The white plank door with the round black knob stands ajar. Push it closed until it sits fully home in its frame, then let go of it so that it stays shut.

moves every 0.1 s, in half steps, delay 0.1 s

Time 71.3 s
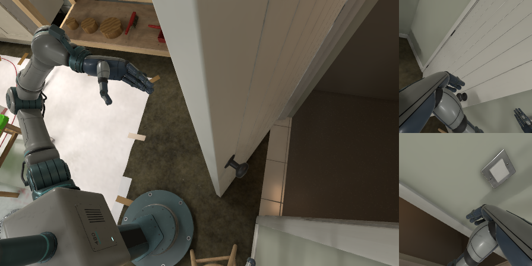C569 R523616219547517587584523451093t515490622i521603619m504605623r487605619l472601598e462659128 L445612320551520416426460445093t515510622i521397619m504395623r487394619l472398598e334649340

hold
L504504500504502500500
L514512498514504498500
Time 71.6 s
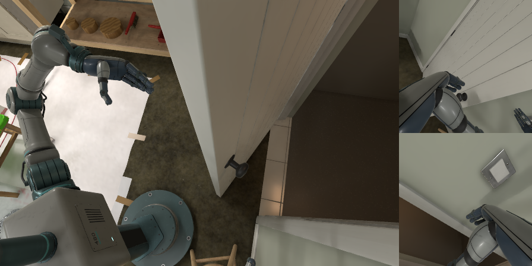C569 R523616219547517587584523451093t515490622i521603619m504605623r487605619l472601598e462659128 L446613320551521416426461445093t515510622i521397619m504395623r487394619l472398598e334649340

L526520496525508498500
L533528495532510497500
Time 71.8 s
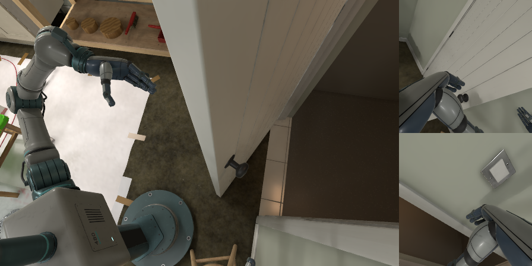C569 R523616219547517587584523451093t515490622i521603619m504605623r487605619l472601598e462659128 L448615320549528417424467444093t515510622i521397619m504395623r487394619l472398598e335647341

L539534496539512496500
L549540494549514494500
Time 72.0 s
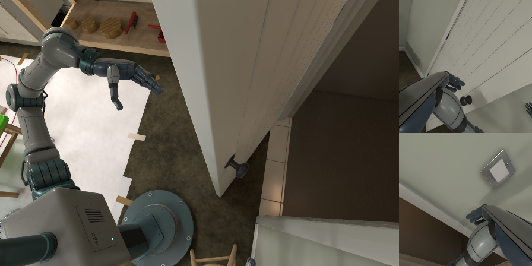C569 R523616219547517587584523451093t515490622i521603619m504605623r487605619l472601598e462659128 L452619319545539420421476444093t515510622i521397619m504395623r487394619l472398598e338645342

L553540491552514493500
L554542488553516494500
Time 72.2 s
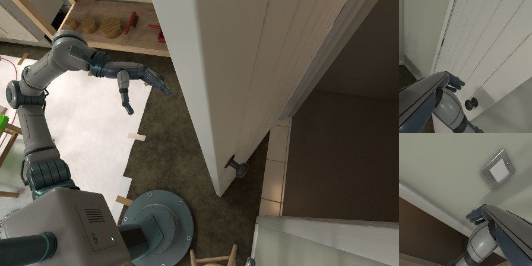C569 R523616219547517587584523451093t515490622i521603619m504605623r487605619l472601598e462659128 L458624319542553427417489445093t515510622i521397619m504395623r487394619l472398598e341642342

L555542486553516496500
L556540484553514494500
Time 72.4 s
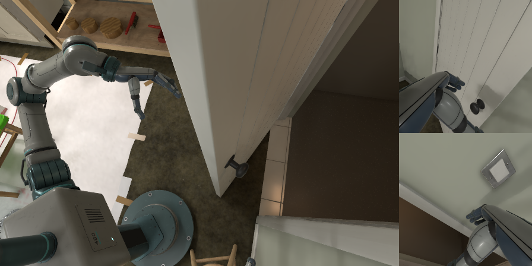C569 R523616219547517587584523451093t515490622i521603619m504605623r487605619l472601598e462659128 L462628318539563433415498448093t515510622i521397619m504395623r487394619l472398598e343640343

L557538482553514494500
L557538478553516494500
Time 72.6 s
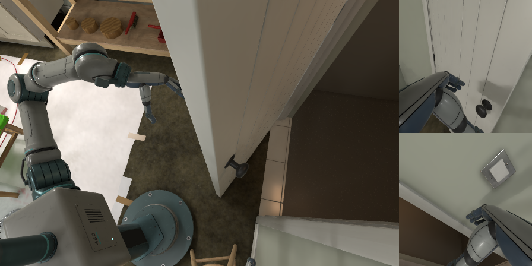C569 R523616219547517587584523451093t515490622i521603619m504605623r487605619l472601598e462659128 L470634316537577448411513456093t515510622i521397619m504395623r487394619l472398598e350634343

L558534474553516494500
L559530472553514494500
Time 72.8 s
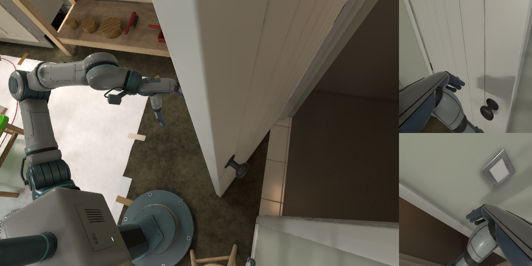C569 R523616219547517587584523450093t515490622i521603619m504605623r487605619l472601598e462659128 L476638314535586463409522465093t515510622i521397619m504395623r487394619l472398598e355631343

L553522471546514495500
L545514470539512496500
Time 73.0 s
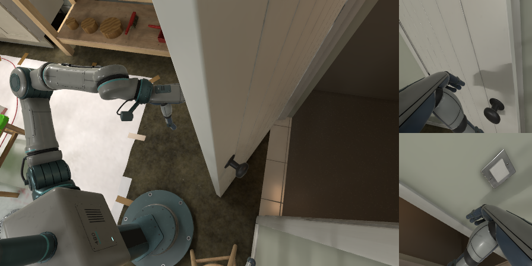C569 R523616219547517587584523450093t515490622i521603619m504605623r487605619l472601598e462659128 L481641312535590474408528473093t515510622i521397619m504395623r487394619l472398598e358628342

L533508476530508496500
L524504482522506495500
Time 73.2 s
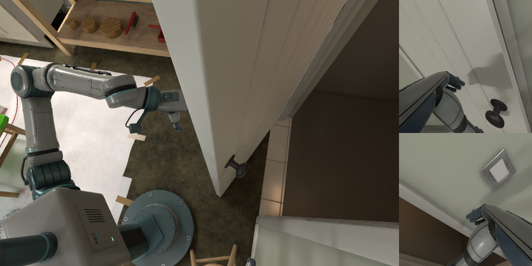C569 R523616219547517587584523450093t515490622i521603619m504605623r487605619l472601598e462659128 L486642309535592485407532481093t515510622i521397619m504395623r487394619l472398598e363625341

L513500491512504497500
L504500495
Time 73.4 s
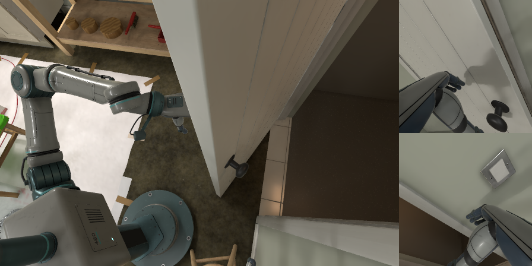C569 R523616219547517587584523451093t515490622i521603619m504605623r487605619l472601598e462659128 L488642308536593491407535486093t515510622i521397619m504395623r487394619l472398598e367622339

hold
hold
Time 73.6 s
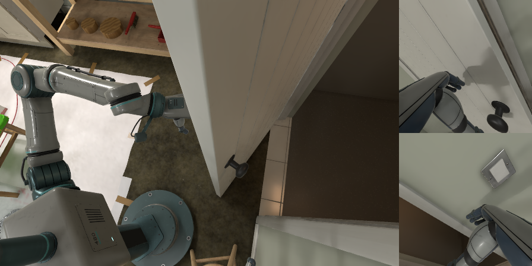C569 R523616219547517587584523451093t515490622i521603619m504605623r487605619l472601598e462659128 L488642308536593492407535486093t515510622i521397619m504395623r487394619l472398598e367622339

L501500498
L510500492
L520500485
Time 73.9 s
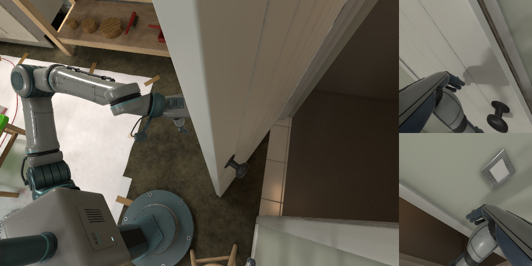C569 R523616219547517587584523451093t515490622i521603619m504605623r487605619l472601598e462659128 L488642308537593491407535486093t515510622i521397619m504395623r487394619l472398598e367622339

L524500482
L524500480
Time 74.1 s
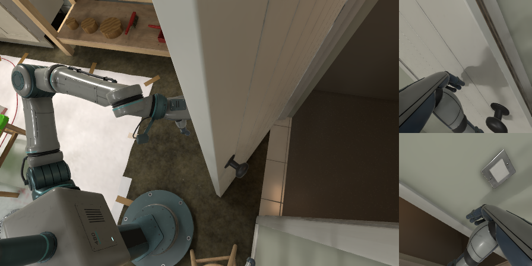C569 R523616219547517587584523451093t515490622i521603619m504605623r487605619l472601598e462659128 L490642306536593491407535486093t515510622i521397619m504395623r487394619l472398598e369621339

L524502480501500498500
L528502478
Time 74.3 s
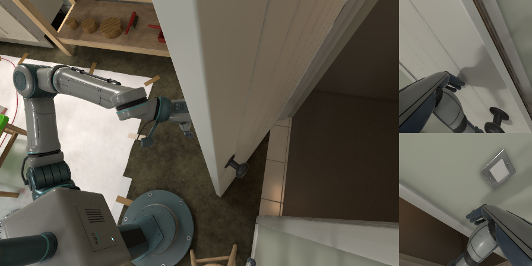C569 R523616219547517587584523451093t515490622i521603619m504605623r487605619l472601598e462659128 L493642304536593491407535486093t515510622i520398619m504395623r487394619l472398598e372620338

L537504473500502496500
L543504469500502496500i502497499
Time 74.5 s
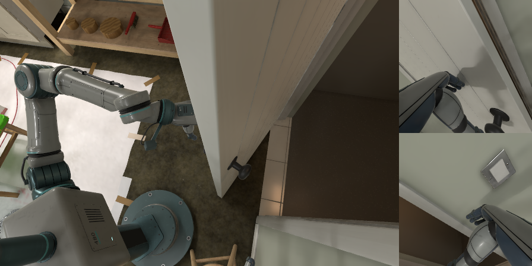C569 R523616220547517587584523451093t515490622i521603619m504605623r487605619l472601598e462659128 L496642301538592492408536486093t515510622i520398620m504395623r487394619l472398598e377618336

L549504465501502494500
L554504463501502494500i502497499
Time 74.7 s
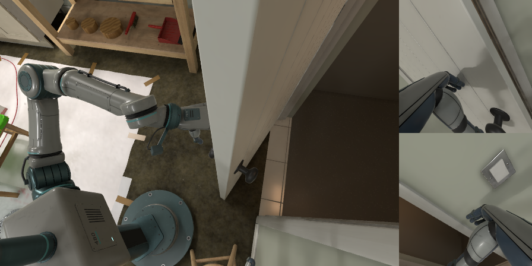C569 R523616219547517587584523450093t515490622i521603619m504605623r487605619l472601598e462659128 L500643299539592491408537486093t515510622i520398619m504395623r487394619l472398598e379617335

L562502460501504494500
L570504457502504492500i502498499
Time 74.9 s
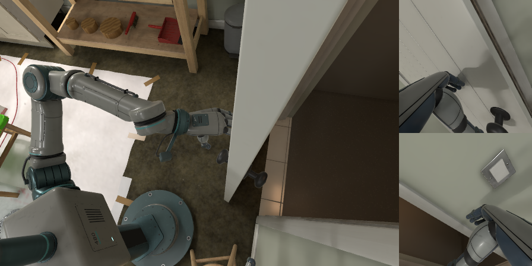C569 R523616219547517587584523450093t515490622i521603619m504605623r487605619l472601598e462659128 L506643295541591491409539487093t515510622i521397619m504395623r487394619l472398598e385616333

L575504457502502490500
L577504458502502492500i502497499
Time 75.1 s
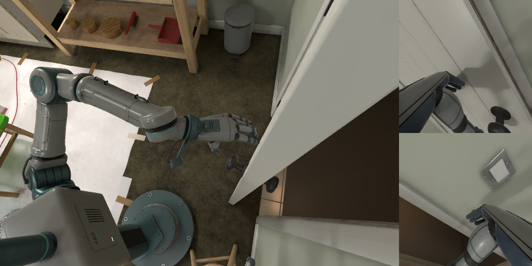C569 R523616220547517587584523450093t515490622i521603619m504605623r487605619l472601598e462659128 L515643289544590491410543489093t515510622i521397619m504395623r487394619l472398598e395616328

L574504464502504492500
L570504468502502492500
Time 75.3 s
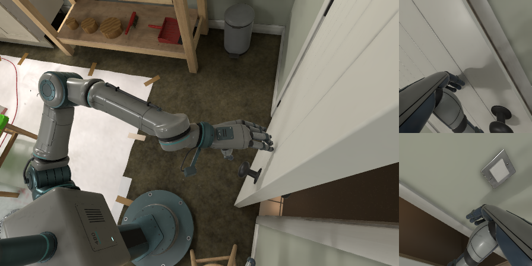C569 R523616219547517587584523450093t515490622i521603619m504605623r487605619l472601598e462659128 L524644285546589491411545490093t515510622i522395618m504395623r487394619l472398598e402616324

L567504474503502493500i499501500
L564502476503502493500i499502501
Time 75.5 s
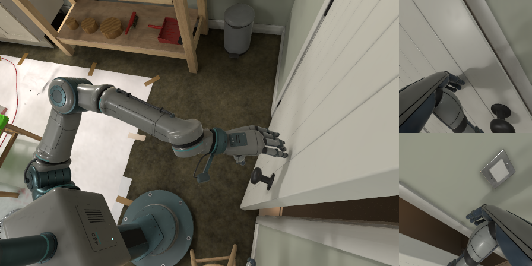C569 R523616219547517587584523450093t515490622i521603619m504605623r487605619l472602598e462659128 L531644282548587491412547491093t515510622i523394618m504395623r487394619l472398598e409618319

L558502480502500492500
L555504481502500492500
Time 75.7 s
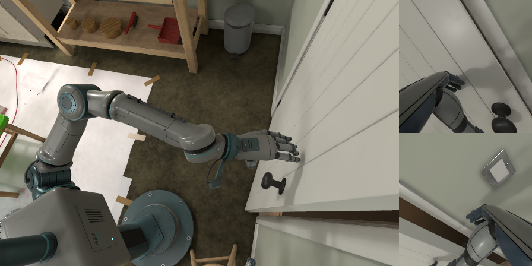C569 R523616219547517587584523450093t515490622i521603619m504605623r487605619l472602598e462659128 L538644279550586492413549492093t515510622i522396619m504395623r487394619l472398598e414620315

L549502485503500495500
L545502488503502495500
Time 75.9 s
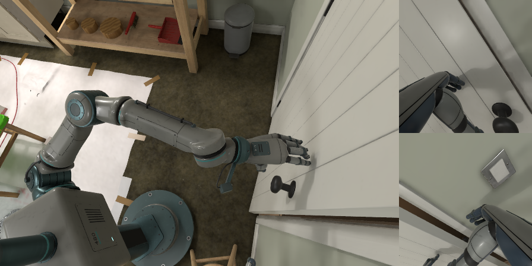C569 R523616219547517587584523450093t515490622i521603619m504605623r487605619l472601598e462659128 L544645277551585492414551493093t515510622i522396619m504395623r487394619l472398598e418622312

L540500490503502495500
L535502492503500495500
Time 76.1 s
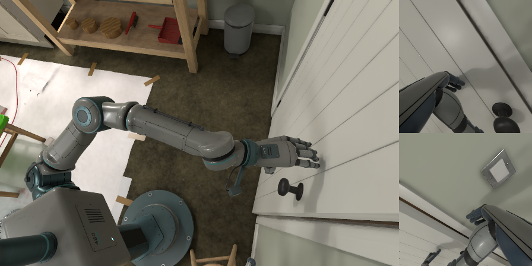C569 R523616219547517587584523450093t515490622i521603619m504605623r487605619l472602598e462659128 L549645276553585493415552494093t515510622i522396619m504395623r487394619l472398598e422624308

L530502492
L526502492
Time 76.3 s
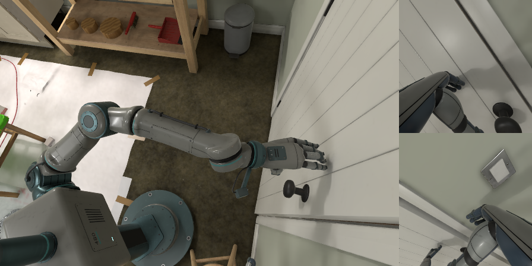C569 R523616219547517587584523451093t515490622i521603619m504605623r487605619l472601598e462659128 L552645275554584493416554494093t515510622i522396619m504395623r487394619l472398598e424626306

L522500495502500496500
L521500497
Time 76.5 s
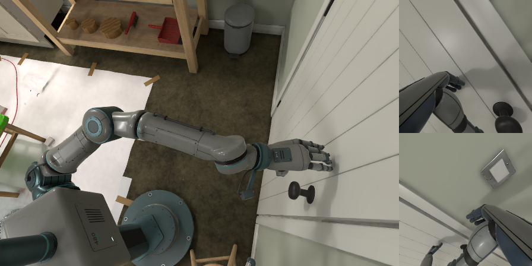C569 R523616219547517587584523451093t515490622i521603619m504605623r487605619l472601598e462659128 L555645274554584493416554494093t515510622i522396619m504395623r487394619l472398598e426627303

L521500497
L522500495
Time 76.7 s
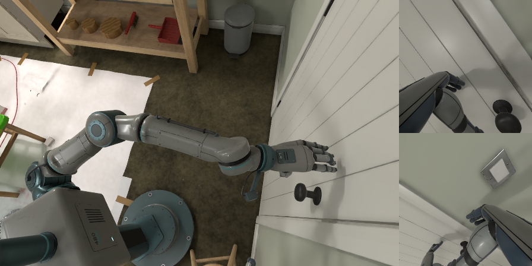C569 R523616219547517587584523451093t515490622i521603619m504605623r487605619l472602598e462659128 L557645274555583494417555495093t515510622i522396619m504395623r487394619l472398598e428629301

hold
Li500497499
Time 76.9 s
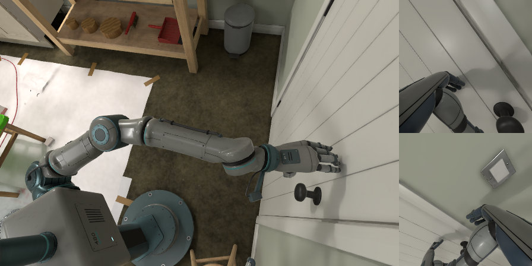C569 R523616219547517587584523451093t515490622i521603619m504605623r487605619l472602598e462659128 L559645273556583494417555494093t515510622i521400620m504397623r487394619l472398598e429630299

L507504499i500496499
Li500494498m500497499
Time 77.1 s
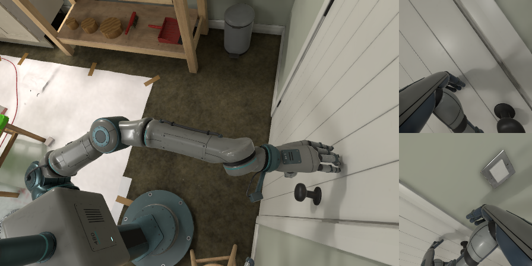C569 R523616219547517587584523451093t515490622i521603619m504605623r487605619l472602598e462659128 L559645273556583494417556494093t515510622i521401620m504397623r487394619l472398598e429630299

hold
L503506499i501492497m501496499
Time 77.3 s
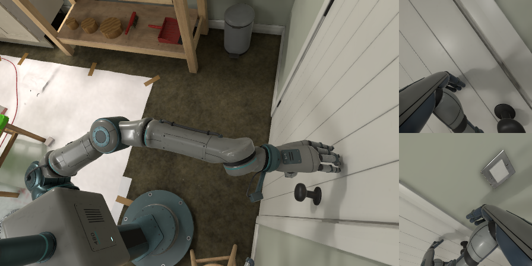C569 R523616219547517587584523451093t515490622i521603619m504605623r487605619l472601598e462659128 L559645273556583494417556494093t515510622i521401620m504397623r487394619l472398598e429630299

L489504504i501491497m501495499
L473502510500500504500i501491497
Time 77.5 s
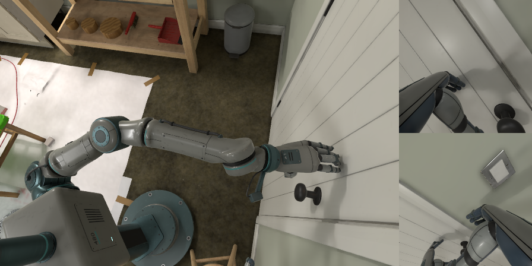C569 R523616219547517587584523451093t515490622i521603619m504605623r487605619l472602598e462659128 L558645273556583494417556495093t515510622i521396619m504394622r487394619l472398598e428629301

L453498516497500505500m500499500
L434496520497498507500i500502501m500501501
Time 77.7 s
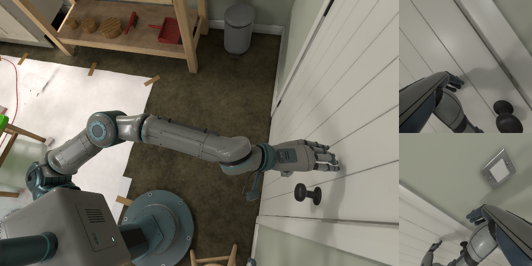C569 R524616219547517587584523451093t515490622i521603619m504605623r487605619l472602598e462659128 L556645274555583494416554494093t515510622i522392617m504393622r487394619l472398598e427628302

L420494525497498507500i500504502m500502501
L411496530498498510500e434470567
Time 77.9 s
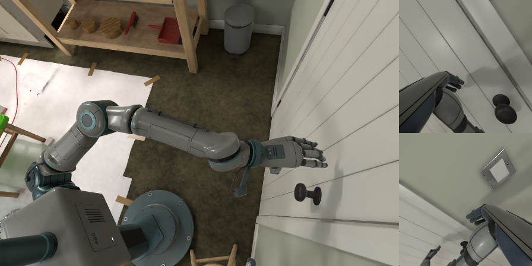C569 R523616219546517587584523451093t515490622i521603619m504605623r487605619l472601598e462659128 L548645277553584493415553493093t515510622i522393618m504394623r487394619l472398598e422624308

L408498533498498510500
L410496533496498509500
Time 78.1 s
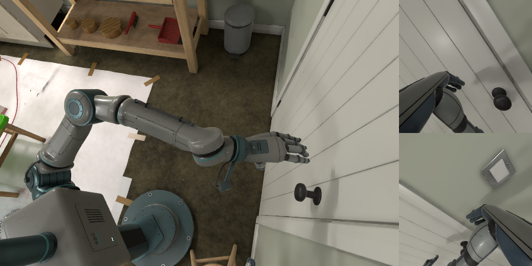C569 R523616219546517587584523451093t515490622i521603619m504605623r487605619l472602598e462659128 L536644281550586493414550491093t515510622i522396619m504395623r487394619l472398598e410619319

L420496529496498509500
L435498527498500510500
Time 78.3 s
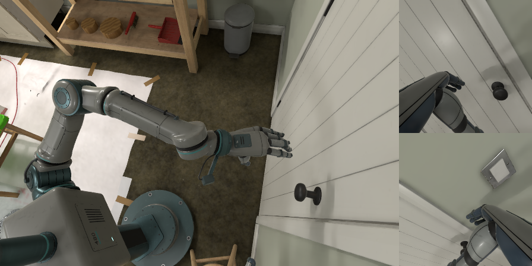C569 R523616219546517587584523451093t515490622i521603619m504605623r487605619l472602598e462659128 L529644284549587492413548490093t515510622i522396619m504395623r487394619l472398598e406618322

L451500521498500508500
L465500515
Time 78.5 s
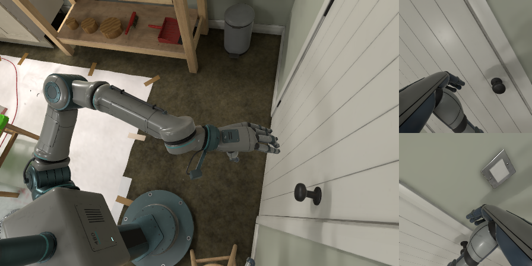C569 R523616219546517587584523451093t515490622i521603619m504605623r487605619l472602598e462659128 L521644287546588491411545489093t515510622i522396619m504395623r487394619l472398598e398616327

L481500507
hold
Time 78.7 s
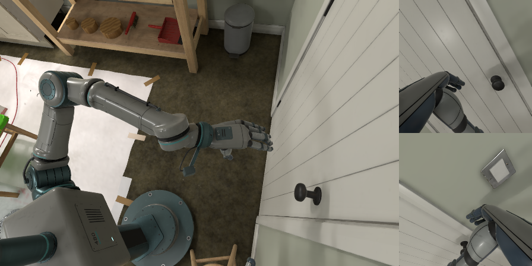C569 R523616219546517587584523451093t515490622i521603619m504605623r487605619l472602598e462659128 L518644288546589491411545489093t515510622i522396619m504395623r487394619l472398598e396616328

hold
hold
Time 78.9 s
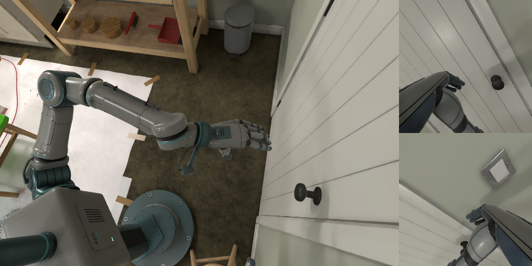C569 R523616219547517587584523451093t515490622i521603619m504605623r487605619l472602598e462659128 L518644288545589491411544489093t515510622i522396619m504395623r487394619l472398598e396616328

hold
hold
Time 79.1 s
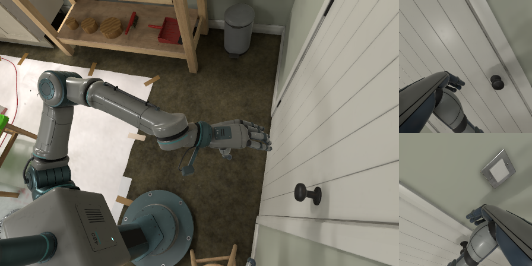C569 R523616219547517587584523451093t515490622i521603619m504605623r487605619l472602598e462659128 L519644288545589491411544489093t515510622i522396619m504395623r487394619l472398598e396616328

hold
hold
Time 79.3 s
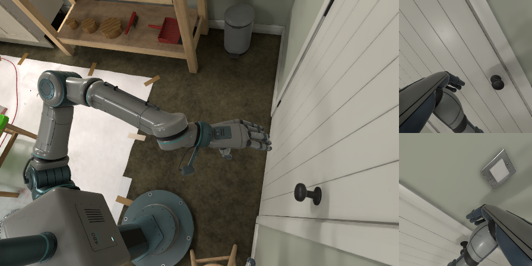C569 R523616219547517587584523451093t515490622i521603619m504605623r487605619l472602598e462659128 L518644288545589491411544489093t515510622i522396619m504395623r487394619l472398598e396616328

hold
hold
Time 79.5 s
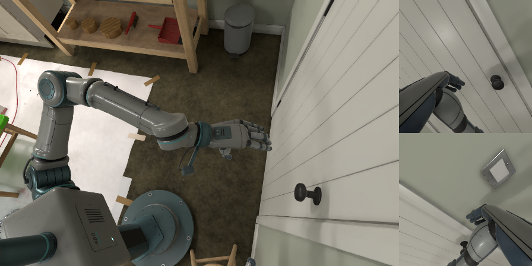C569 R523616219547517587584523451093t515490622i521603619m504605623r487605619l472602598e462659128 L519644288545589491411544489093t515510622i522396619m504395623r487394619l472398598e396616328

hold
